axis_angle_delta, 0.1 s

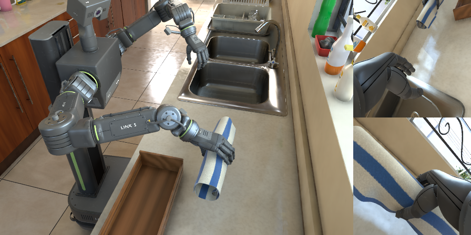R 605 -423 123, 33 -3 -94, 94 -10 33, 62, tips 18 1 104, 17 75 105, 3 75 105, -11 74 102, -24 74 92. L 488 10 194, 0 0 -100, -77 64 0, 41, tips 12 -12 104, 17 -66 105, 4 -66 105, -10 -66 102, -23 -68 92. Base. Camera 568 -995 723, -12 77 -63, 99 15 0

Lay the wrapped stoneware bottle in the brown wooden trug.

right position: -5.3 -4.4 0.6; rotation: -0.12 0.65 0.75 1.0; gripper: 4.7; thumb: -0.1 4.9 -1.2; index: 0.0 -2.8 -0.4; middle: 0.1 -1.5 -0.3; ring: 0.0 -0.7 0.0; little: 0.0 -0.3 0.1
left position: 0.0 0.1 0.0; rotation: -0.18 -0.94 0.27 0.1; gripper: 4.1; thumb: 0.0 0.1 0.0; ring: 0.0 0.0 0.0; little: 0.0 0.0 0.0
base: 0.0 0.0 0.0
